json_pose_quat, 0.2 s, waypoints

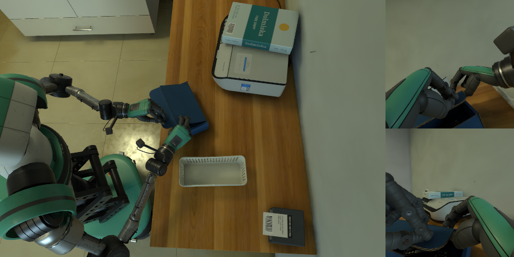R 564 -22 121, 43 74 -52, 81 -6 59, 0, tips 5 39 122, 22 51 122, 6 58 126, -11 43 56, -23 42 50. L 495 -4 143, 58 -46 -67, -69 15 -70, 0, tips 14 -44 121, 25 -48 125, 6 -52 126, -10 -41 61, -22 -41 55. Base. Camera 481 -480 1078, 10 38 -92, 90 -43 -8
{"right": {"position": [0.564, -0.022, 0.121], "rotation": [0.068, -0.542, -0.684, -0.484], "gripper": 0.000, "thumb": [0.005, 0.039, 0.122], "index": [0.022, 0.051, 0.122], "middle": [0.006, 0.058, 0.126], "ring": [-0.011, 0.043, 0.056], "little": [-0.023, 0.042, 0.050]}, "left": {"position": [0.495, -0.004, 0.143], "rotation": [0.115, -0.524, 0.748, -0.390], "gripper": 0.000, "thumb": [0.014, -0.044, 0.121], "index": [0.025, -0.048, 0.125], "middle": [0.006, -0.052, 0.126], "ring": [-0.010, -0.041, 0.061], "little": [-0.022, -0.041, 0.055]}, "base": [0.000, 0.000, 0.000]}

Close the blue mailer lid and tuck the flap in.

{"right": {"position": [0.565, -0.022, 0.122], "rotation": [0.068, -0.541, -0.685, -0.484], "thumb": [0.009, 0.060, 0.114], "index": [0.021, 0.046, 0.120], "middle": [0.005, 0.048, 0.121], "ring": [-0.011, 0.043, 0.055], "little": [-0.022, 0.042, 0.050]}, "left": {"position": [0.499, -0.003, 0.125], "rotation": [0.134, -0.510, 0.743, -0.413], "thumb": [0.016, -0.055, 0.117], "index": [0.023, -0.042, 0.122], "middle": [0.005, -0.043, 0.122], "ring": [-0.010, -0.041, 0.060]}}
